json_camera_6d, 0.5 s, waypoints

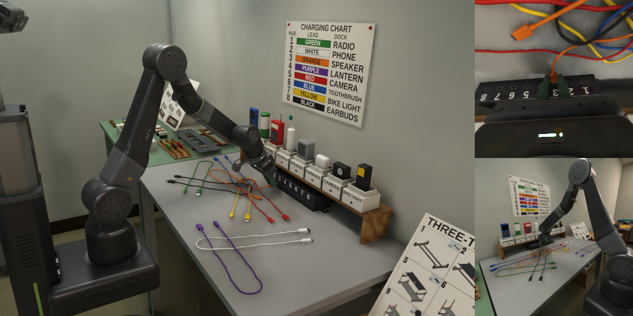R 127 90 1383, 43 73 53, -47 -31 82, 15. Base. Camera 610, 1 -93 -36
{"arm": {"position": [0.127, 0.090, 1.383], "rotation": [-0.770, 0.602, -0.213, -0.474, -0.315, 0.823], "gripper": 0.015}, "base": [0.000, 0.000, 0.000]}

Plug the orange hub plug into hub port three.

{"arm": {"position": [0.139, 0.087, 1.389], "rotation": [-0.770, 0.602, -0.213, -0.474, -0.315, 0.823], "gripper": 0.000}, "base": [0.000, 0.000, 0.000]}
